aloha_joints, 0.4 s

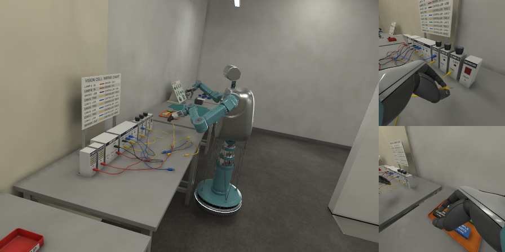R joints 54 54 -9 67 99 -94 -7, 516 -402 233, -22 63 -75, 94 34 0, 11, tips 15 28 124, 15 66 125, 6 43 74. L joints 51 43 -60 125 5 -100 137, 533 215 127, 61 -28 -74, -42 -91 0, 0, tips 16 -36 124, 16 -57 125, 7 -45 62. Torso joints 297. Base. Camera 50 1962 694, 16 -94 -31, -97 -22 14
[0.882, 0.745, -1.044, 2.179, 0.081, -1.749, 2.384, 0.00, 0.016, -0.036, 0.124, 0.016, -0.057, 0.125, 0.007, -0.045, 0.062, 0.942, 0.942, -0.158, 1.163, 1.721, -1.643, -0.118, 0.12, 0.015, 0.028, 0.124, 0.015, 0.066, 0.125, 0.006, 0.043, 0.074, 0.297, 0.000, 0.000, 0.000]

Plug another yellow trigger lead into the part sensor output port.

[0.900, 0.640, -1.047, 2.017, 0.035, -1.780, 2.412, 0.00, 0.018, -0.048, 0.120, 0.018, -0.043, 0.119, 0.006, -0.045, 0.063, 0.942, 0.942, -0.158, 1.162, 1.721, -1.643, -0.119, 0.12, 0.015, 0.029, 0.124, 0.015, 0.065, 0.125, 0.006, 0.043, 0.074, 0.297, 0.000, 0.000, 0.000]
